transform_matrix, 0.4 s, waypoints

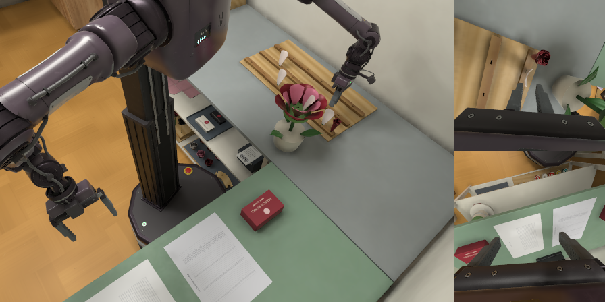R 71 -449 959, 42 0 -91, 42 89 19, 110. L 452 464 883, -1 -31 -95, -12 -94 31, 24. Base. Camera 510 -612 1822, -25 54 -81, 85 52 8
right matrix: -0.804 0.422 0.419 0.071 0.463 0.886 -0.003 -0.449 -0.373 0.192 -0.908 0.959; gripper: 0.110
left matrix: 0.993 -0.120 -0.010 0.452 -0.117 -0.943 -0.312 0.464 0.028 0.311 -0.950 0.883; gripper: 0.024
base: 0.000 0.000 0.000

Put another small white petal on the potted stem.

right matrix: -0.804 0.422 0.420 0.070 0.463 0.886 -0.003 -0.450 -0.373 0.192 -0.908 0.959
left matrix: 0.992 -0.126 -0.010 0.450 -0.123 -0.947 -0.298 0.452 0.028 0.297 -0.954 0.831
